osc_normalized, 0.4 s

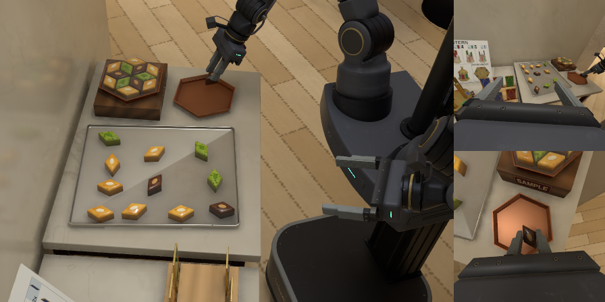R 409 -376 72, 46 2 -89, 6 -100 1, 28. L 367 257 305, 76 -57 -29, -59 -80 2, 110. Base. Camera 806 818 1104, -25 -63 -73, -95 30 6

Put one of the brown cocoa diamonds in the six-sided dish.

[-0.006, 0.007, -0.155, 0.000, 0.000, 0.000, 0.51, 0.001, 0.002, -0.001, 0.000, 0.000, 0.000, -1.00, 0.000, 0.000, 0.000]
